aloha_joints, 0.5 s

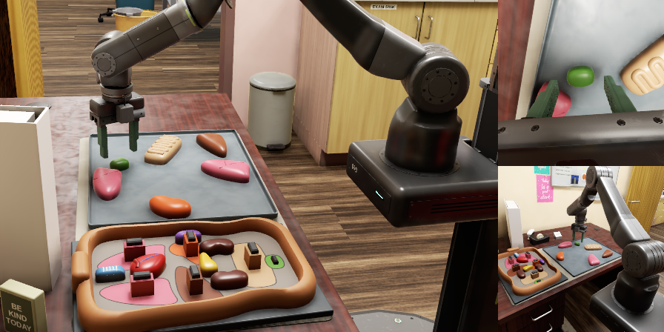R joints 17 65 56 0 59 50, 669 -250 805, 0 0 -100, -92 -40 0, 62. Torso joints 451. Camera 750 1120 1401, -25 -87 -42, -97 25 5
[0.289, 1.136, 0.974, 0.000, 1.027, 0.871, 0.56, 0.451]

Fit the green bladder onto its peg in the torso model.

[0.287, 1.151, 0.974, 0.000, 1.012, 0.873, 0.56, 0.451]
